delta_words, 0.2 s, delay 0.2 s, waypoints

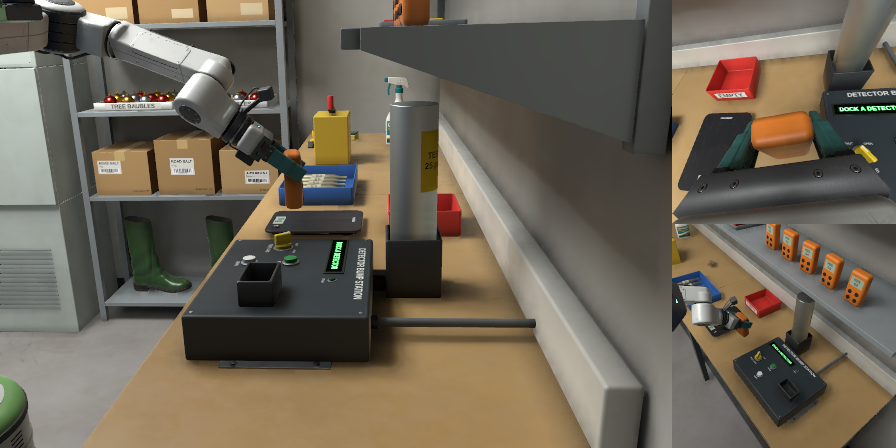R -82 248 1197, 79 61 7, 9 0 -100, 68. Camera 434, -1 29 96, 100 3 0

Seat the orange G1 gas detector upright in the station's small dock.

R left 7 up 20 near 98 cw 3 close 9
